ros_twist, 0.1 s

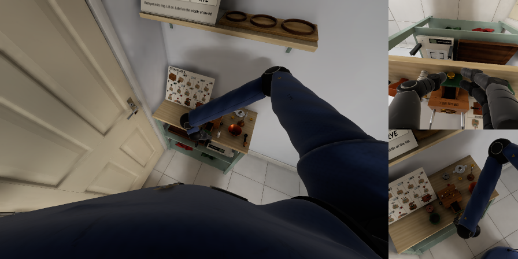R 608 0 58, 48 -19 -86, 30 95 -5, 30, tips 0 -27 176, 15 26 178, -15 26 178. Base. Camera 125 6 930, 51 7 -86, 13 -99 0

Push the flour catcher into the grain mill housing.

twist: {linear: {x: 0.032, y: -0.007, z: -0.089}, angular: {x: 0.10, y: -0.14, z: -0.10}}
gripper: {position: 0.031}
thumb: {thumb_x: 0.000, thumb_y: 0.000, thumb_z: 0.000}
index: {index_x: 0.000, index_y: 0.000, index_z: 0.000}
middle: {middle_x: 0.000, middle_y: 0.000, middle_z: 0.000}
cmd_vel: {linear: {x: 0.000, y: 0.000}, angular: {z: 0.00}}
